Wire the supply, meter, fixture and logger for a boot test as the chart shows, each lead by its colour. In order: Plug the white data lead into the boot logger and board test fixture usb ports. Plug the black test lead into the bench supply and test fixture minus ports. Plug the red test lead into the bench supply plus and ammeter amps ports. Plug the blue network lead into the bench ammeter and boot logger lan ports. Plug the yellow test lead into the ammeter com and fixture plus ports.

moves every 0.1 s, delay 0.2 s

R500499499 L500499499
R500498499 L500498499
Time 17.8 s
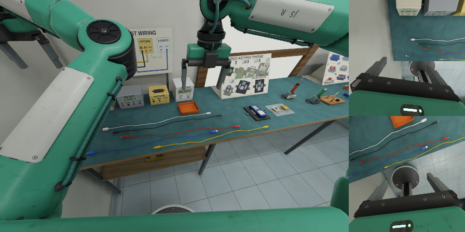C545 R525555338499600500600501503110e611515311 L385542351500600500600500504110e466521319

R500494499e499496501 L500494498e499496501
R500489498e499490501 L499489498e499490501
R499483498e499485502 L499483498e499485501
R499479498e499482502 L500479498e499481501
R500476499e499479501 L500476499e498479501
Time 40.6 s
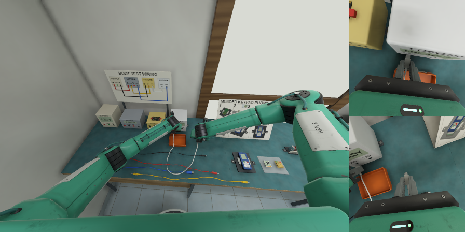C545 R543671366510591541597500476012e608565324 L498687394502591541600501494015e433624306

L500498513
L500499517
L500499520
L500499520
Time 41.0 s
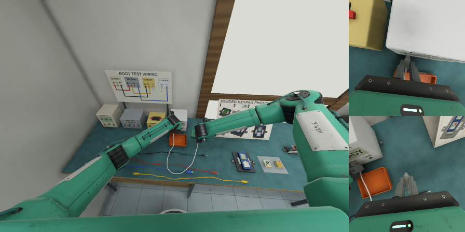C544 R543671367510590542597500476012e608565326 L499687397501592538600501494015e436623309

hold
hold
L498500508
L498500505
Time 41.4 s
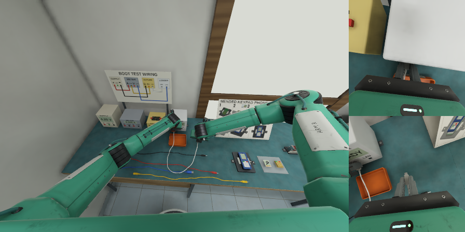C545 R543671367510591541597500476012e608565325 L499687399502592539600501494015e437622309

L498500501
L497500497
L497500494
hold
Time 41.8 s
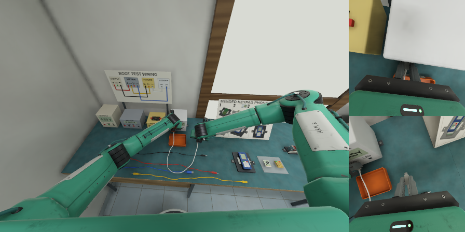C545 R543672366510591541597500476012e608565324 L499687398502591541600501494015e435623308

hold
L498499495499500500510
L498499496
L498499497
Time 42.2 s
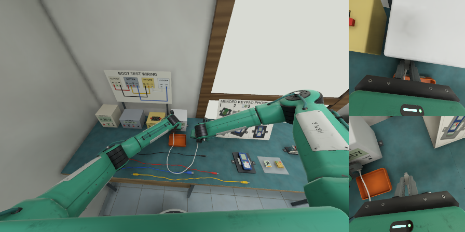C545 R543671366510591541597501476012e608565323 L498687397502591542600500493015e434624306

L499497499
L499491496e497496504
R498500500 L499482490
R491499501 L496476477
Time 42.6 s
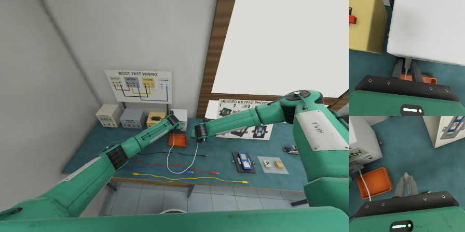C545 R543671366510591541597500476012e608565324 L498686396502591541600500493025e433623307

R480499501500499500500 L491475466
R466500503500498499500 L476479464500499500500
R456500506500497499500 L462486469500497500500
R450501508500496500500 L451493480500496500500e456501485
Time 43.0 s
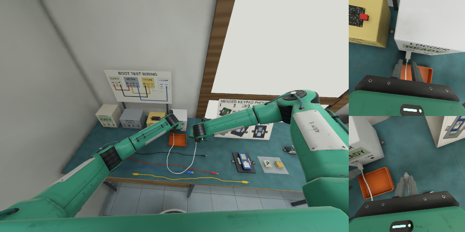C545 R538672367509591541597500477012e601566327 L496676386502591542600500493025e420626303

R448501508500496501500 L446496489499496500500
R448501507500497500500 L444497494500496500500
R448501507501496500500 L444498494500496500500
R448501507501496500500e454507506 L445498494500496500500
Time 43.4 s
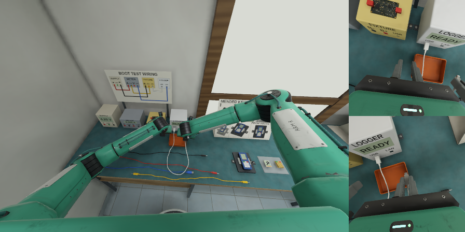C545 R517672371508591541598500482012e584570332 L475673379500591542600500499025e402626295

R448501507500496501500 L445498495500496500500
R448500508500497501500 L446498495500496500500e465489482
R449502509500497500500 L446498495500496500500e466487482
R452505513501496500500 L448497496500496500500e469487482
